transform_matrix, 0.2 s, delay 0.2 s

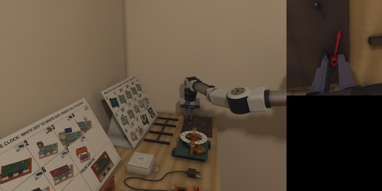R 859 -326 822, 4 -13 -99, 95 31 0, 14. Base. Camera 570 791 1305, 45 -84 -29, -88 -47 -2
matrix: -0.309 0.950 0.044 0.859 0.941 0.312 -0.134 -0.326 -0.141 0.000 -0.990 0.822; gripper: 0.014
base: 0.000 0.000 0.000

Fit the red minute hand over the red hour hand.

matrix: -0.309 0.950 0.045 0.859 0.941 0.312 -0.133 -0.326 -0.141 0.001 -0.990 0.833; gripper: 0.007
